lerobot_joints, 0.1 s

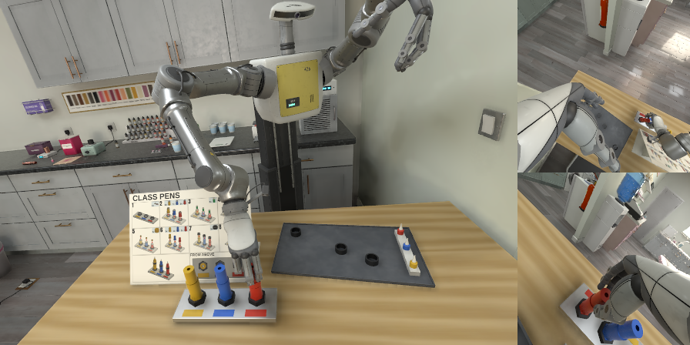R joints 74 79 -108 78 -110 23 -123, 642 -545 115, 0 0 -100, 94 -33 0, 29, tips 15 28 134, 26 73 135, 6 73 135, -11 43 71. L joints 111 2 -31 30 71 -100 80, 694 -204 586, -43 -54 -73, -79 -17 59, 104, tips 9 10 133, 25 -112 135, 6 -113 135, -11 -113 131. Torso joints 892. Base. Camera 1109 -708 593, -83 38 -40, 46 88 -12
{"right_j1.pos": 73.8, "right_j2.pos": 79.1, "right_j3.pos": -108.5, "right_j4.pos": 77.6, "right_j5.pos": -109.9, "right_j6.pos": 23.4, "right_j7.pos": -122.8, "right_grip.pos": 27, "right_thumb_x.pos": 14.9, "right_thumb_y.pos": 28.3, "right_thumb_z.pos": 134.1, "right_index_x.pos": 26.0, "right_index_y.pos": 72.9, "right_index_z.pos": 135.3, "right_middle_x.pos": 6.3, "right_middle_y.pos": 73.2, "right_middle_z.pos": 135.3, "right_ring_x.pos": -10.7, "right_ring_y.pos": 43.3, "right_ring_z.pos": 71.1, "left_j1.pos": 111.4, "left_j2.pos": 1.8, "left_j3.pos": -31.1, "left_j4.pos": 30.4, "left_j5.pos": 71.4, "left_j6.pos": -100.4, "left_j7.pos": 79.9, "left_grip.pos": 100, "left_thumb_x.pos": 8.8, "left_thumb_y.pos": 9.9, "left_thumb_z.pos": 133.1, "left_index_x.pos": 24.9, "left_index_y.pos": -112.5, "left_index_z.pos": 134.8, "left_middle_x.pos": 6.5, "left_middle_y.pos": -112.5, "left_middle_z.pos": 135.3, "left_ring_x.pos": -11.4, "left_ring_y.pos": -113.2, "left_ring_z.pos": 131.3, "t1.pos": 892.0, "forward.pos": 0.0, "left.pos": 0.0, "turn_left.pos": 0.0}

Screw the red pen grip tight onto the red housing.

{"right_j1.pos": 73.7, "right_j2.pos": 79.3, "right_j3.pos": -108.8, "right_j4.pos": 77.3, "right_j5.pos": -108.1, "right_j6.pos": 22.3, "right_j7.pos": -125.4, "right_grip.pos": 26, "right_thumb_x.pos": 14.9, "right_thumb_y.pos": 29.3, "right_thumb_z.pos": 134.1, "right_index_x.pos": 25.9, "right_index_y.pos": 71.9, "right_index_z.pos": 135.3, "right_middle_x.pos": 7.3, "right_middle_y.pos": 72.2, "right_middle_z.pos": 135.3, "right_ring_x.pos": -10.6, "right_ring_y.pos": 43.3, "right_ring_z.pos": 71.2, "left_j1.pos": 111.4, "left_j2.pos": 1.8, "left_j3.pos": -31.1, "left_j4.pos": 30.5, "left_j5.pos": 71.3, "left_j6.pos": -100.4, "left_j7.pos": 80.0, "left_grip.pos": 100, "left_thumb_x.pos": 8.8, "left_thumb_y.pos": 9.9, "left_thumb_z.pos": 133.1, "left_index_x.pos": 24.9, "left_index_y.pos": -112.5, "left_index_z.pos": 134.8, "left_middle_x.pos": 6.5, "left_middle_y.pos": -112.5, "left_middle_z.pos": 135.3, "left_ring_x.pos": -11.4, "left_ring_y.pos": -113.2, "left_ring_z.pos": 131.3, "t1.pos": 892.0, "forward.pos": 0.0, "left.pos": 0.0, "turn_left.pos": 0.0}
